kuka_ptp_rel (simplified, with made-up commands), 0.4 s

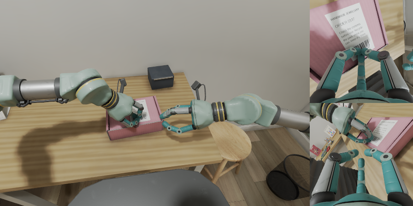R joints 55 65 -70 130 -87 27 -57, 412 -91 941, 26 90 -35, 22 -41 -89, 18, tips 0 -16 146, 15 9 147, -15 8 147. L joints 89 32 -97 116 -122 64 -7, 476 6 883, 20 -45 -87, 17 -86 49, 0, tips 0 8 146, 6 -4 146, -7 -4 145. Torso joints 308. Base. Head -8 46. Camera 105 -12 1344, 68 -9 -72, -14 -99 0

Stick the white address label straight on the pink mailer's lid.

R: PTP_REL {A1 1.17, A2 1.67, A3 1.96, A4 0.40, A5 3.59, A6 2.12, A7 -2.11}
R: GRIP(36.9)
R: SET_thumb({thumb_x 0.0, thumb_y -9.9, thumb_z 1.0})
R: SET_index({index_x 8.0, index_y 4.9, index_z 0.0})
R: SET_middle({middle_x -7.6, middle_y 5.6, middle_z 0.1})
L: PTP_REL {A1 3.01, A2 0.85, A3 1.52, A4 1.07, A5 3.20, A6 2.03, A7 -1.20}
L: GRIP(20.4)
L: SET_thumb({thumb_x 0.0, thumb_y 13.7, thumb_z 2.0})
L: SET_index({index_x 13.5, index_y -8.2, index_z 2.6})
L: SET_middle({middle_x -13.1, middle_y -8.3, middle_z 3.2})
